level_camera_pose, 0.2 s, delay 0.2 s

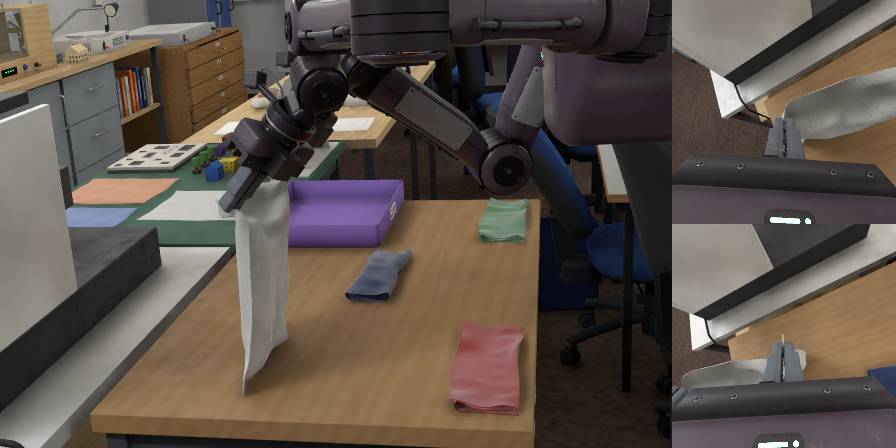R -128 345 1462, -64 76 10, 44 25 86, 3. L -165 347 1281, -63 77 14, 60 36 71, 2. Base. Camera 618, -2 29 96, 100 7 0
R468586615436576510544525586003 L459587570437577514560536571002 B500500500

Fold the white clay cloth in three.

R478580615435574513531511594005 L469580569435575514563543565000
